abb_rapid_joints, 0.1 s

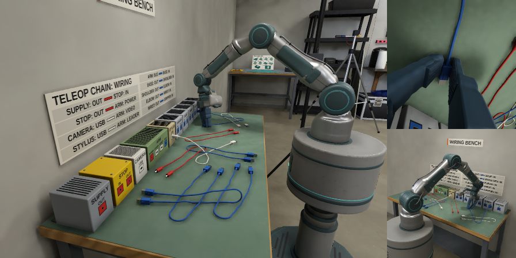R joints 3 48 83 9 63 -64, 614 9 832, -23 15 -96, -80 54 27, 15. Torso joints 117. Base. Camera 93 1097 1239, 46 -82 -34, -87 -49 0
MoveAbsJ [2.5,47.8,82.8,9.1,63.2,-63.9], vmax, fine, tool0;
g_MoveTo 15.2;
Set_torso [117.0];
Set_base [0.0,0.0,0.0];

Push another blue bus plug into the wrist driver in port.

MoveAbsJ [2.5,46.3,82.7,8.9,64.8,-63.5], vmax, fine, tool0;
g_MoveTo 0.3;
Set_base [0.1,-0.2,0.0];
